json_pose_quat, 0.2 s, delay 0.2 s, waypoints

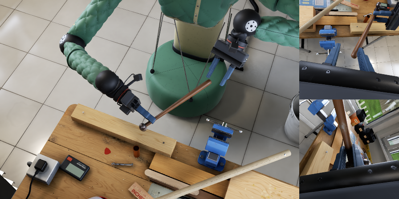R 813 93 163, 26 94 -23, 37 12 92, 17. L 632 256 265, 64 -18 -75, -27 -96 0, 44. Camera 1375 327 1300, -48 -21 -85, -39 92 -1
{"right": {"position": [0.813, 0.093, 0.163], "rotation": [0.016, -0.232, -0.749, -0.621], "gripper": 0.017}, "left": {"position": [0.632, 0.256, 0.265], "rotation": [0.048, 0.926, -0.127, 0.352], "gripper": 0.044}}

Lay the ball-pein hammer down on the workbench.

{"right": {"position": [0.838, 0.039, 0.166], "rotation": [0.032, -0.420, -0.747, -0.515], "gripper": 0.000}}
